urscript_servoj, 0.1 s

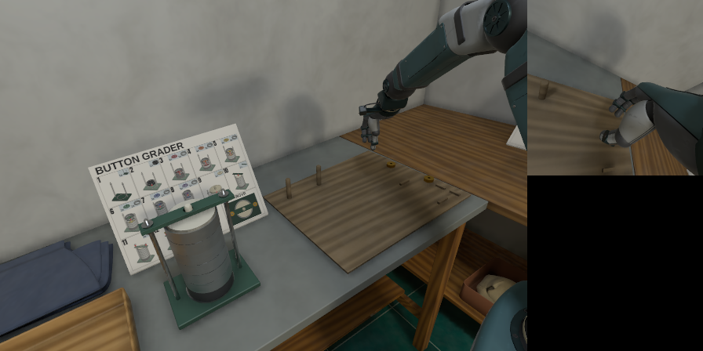R joints 43 35 89 20 3, 549 -437 162, 2 2 -100, 70 -71 0, 38, tips 15 20 124, 24 74 125, 6 74 125. Torso joints 592. Base. Camera 177 376 586, 63 -58 -51, -72 -68 -11
servoj([0.7548, 0.6068, 1.5448, 0.3443, 0.0517])
rq_move(153)
set_thumb([0.015, 0.020, 0.124])
set_index([0.024, 0.074, 0.125])
set_middle([0.006, 0.074, 0.125])
set_torso([0.592])
set_base([0.000, 0.000, 0.0000])

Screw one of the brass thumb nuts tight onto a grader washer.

servoj([0.8204, 0.7246, 1.4170, 0.3511, 0.0285])
rq_move(152)
set_thumb([0.015, 0.019, 0.125])
set_index([0.024, 0.073, 0.126])
set_middle([0.007, 0.074, 0.125])
set_base([0.000, 0.000, -0.0001])
